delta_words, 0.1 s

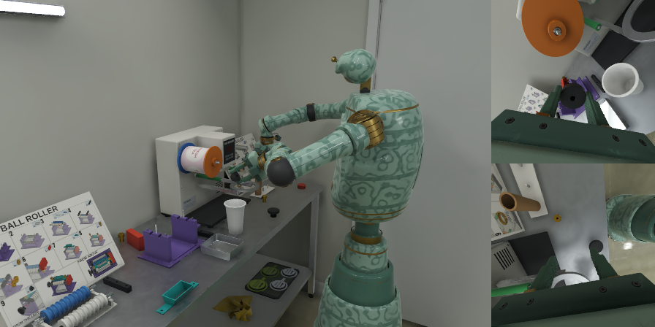R 97 546 1793, -2 100 -1, 87 1 -49, 62. L -41 486 1475, -83 50 24, 53 85 7, 43. Base. Camera 1520, 0 28 96, 100 1 0

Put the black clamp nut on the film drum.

R right 0 L left 3 up 6 away 18 cw 4 tipleft 8 close 10 B500500500
